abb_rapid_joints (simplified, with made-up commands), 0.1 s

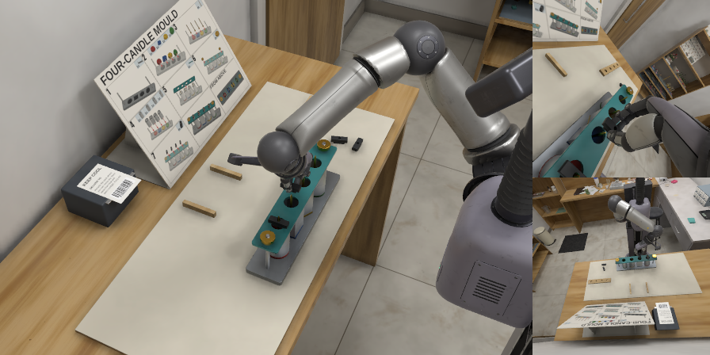R joints 137 8 50 97 -59 -96 153, 442 -49 160, 0 0 -100, 1 -100 0, 9, tips 13 29 104, 20 50 105, 6 50 105, -8 36 47. Torso joints 683. Base. Camera 123 739 1063, 30 -63 -72, -90 -43 0
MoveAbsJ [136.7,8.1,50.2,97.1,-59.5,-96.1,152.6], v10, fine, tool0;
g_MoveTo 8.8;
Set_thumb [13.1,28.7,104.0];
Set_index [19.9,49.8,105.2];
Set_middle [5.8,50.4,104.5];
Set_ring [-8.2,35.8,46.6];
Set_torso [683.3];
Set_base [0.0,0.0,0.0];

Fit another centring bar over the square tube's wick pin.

MoveAbsJ [137.3,6.8,48.8,97.7,-58.1,-94.4,153.2], v80, fine, tool0;
g_MoveTo 0.0;
Set_thumb [14.5,38.0,101.0];
Set_index [19.1,44.6,103.7];
Set_middle [5.4,46.0,102.7];
